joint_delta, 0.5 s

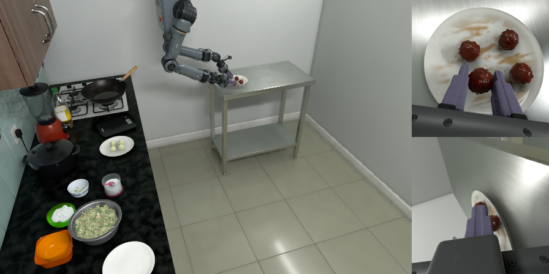R joints -27 -8 -8 91 -3 0 77, 409 -98 60, 89 19 -42, -41 -9 -91, 0. L joints -14 -9 -19 91 14 -42 162, 439 38 49, 57 -18 -80, -31 -95 0, 34. Torso joints 656. Base. Camera -372 -2094 1088, 21 78 -58, 96 -28 -3

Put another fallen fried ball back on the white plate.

R499500500502500499500500 L501499505461488536511498
